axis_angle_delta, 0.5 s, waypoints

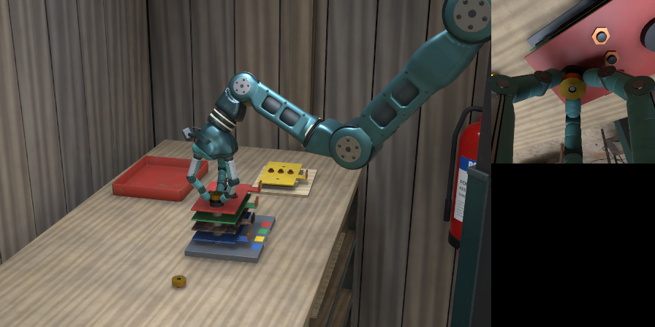R 389 -403 982, 0 1 -100, -98 22 0, 27, tips 0 -22 151, 18 11 151, -19 11 151. Base. Camera 1003 840 1555, -45 -82 -34, -87 48 0

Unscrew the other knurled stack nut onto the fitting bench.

position: 0.1 0.0 0.0; rotation: -0.03 -0.01 -1.00 11.3; gripper: 0.9; thumb: 0.0 1.0 -0.3; index: -1.3 -0.8 -0.6; middle: 1.4 -0.8 -0.6
base: 0.0 0.0 0.0
